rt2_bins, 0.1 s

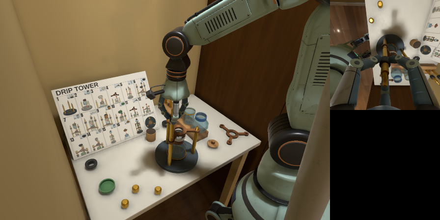R 307 79 259, 0 0 -100, 65 -76 0, 20, tips 0 -18 147, 15 10 146, -15 9 146. Base. Camera 15 539 659, 48 -67 -56, -80 -60 4

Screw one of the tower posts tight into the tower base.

0 128 128 128 129 127 84 247 128 128 128 128 128 128 128 128 128 128 128 128
